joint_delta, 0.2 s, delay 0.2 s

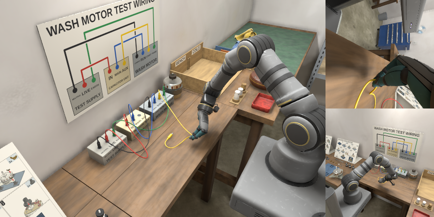R joints 25 53 -5 97 -135 -72 -24, 423 -61 38, 42 38 -83, -66 75 1, 0, tips 11 34 106, 15 41 105, 3 40 106. Torso joints 595. Base. Camera 109 621 742, 46 -66 -60, -83 -56 0

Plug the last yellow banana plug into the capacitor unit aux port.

R502516500493504509494500t503520493i502489496m501494497 B500500500
